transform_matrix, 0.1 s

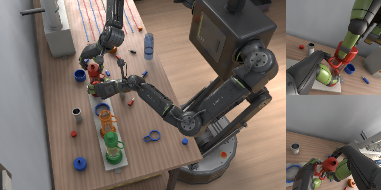R 538 -186 179, 0 0 -100, 74 -67 0, 50, tips 16 13 125, 24 78 125, 7 79 125, -10 43 56, -22 42 51. L 539 -184 78, 15 -81 -56, -98 -18 0, 41, tips 15 -18 125, 24 -73 125, 6 -74 126, -10 -43 56, -22 -42 51. Base. Camera 700 644 1120, -25 -53 -81, -90 43 0
right matrix: 0.668 0.745 -0.001 0.538 0.745 -0.668 -0.001 -0.186 -0.001 0.000 -1.000 0.179; gripper: 0.050; thumb: 0.016 0.013 0.125; index: 0.024 0.078 0.125; middle: 0.007 0.079 0.125; ring: -0.010 0.043 0.056; little: -0.022 0.042 0.051
left matrix: 0.098 -0.984 0.152 0.539 -0.552 -0.181 -0.814 -0.184 0.828 -0.004 -0.560 0.078; gripper: 0.041; thumb: 0.015 -0.018 0.125; index: 0.024 -0.073 0.125; middle: 0.006 -0.074 0.126; ring: -0.010 -0.043 0.056; little: -0.022 -0.042 0.051
base: 0.000 0.000 0.000

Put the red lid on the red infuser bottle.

right matrix: 0.274 0.962 -0.001 0.537 0.962 -0.274 0.000 -0.187 0.000 -0.001 -1.000 0.180; gripper: 0.056; thumb: 0.015 0.012 0.125; index: 0.024 0.081 0.125; middle: 0.006 0.081 0.125; ring: -0.010 0.041 0.063; little: -0.021 0.040 0.057
left matrix: 0.099 -0.984 0.150 0.538 -0.552 -0.179 -0.814 -0.185 0.828 -0.003 -0.561 0.078; gripper: 0.027; thumb: 0.017 -0.042 0.119; index: 0.023 -0.063 0.123; middle: 0.006 -0.062 0.121; ring: -0.010 -0.044 0.055; little: -0.021 -0.042 0.051
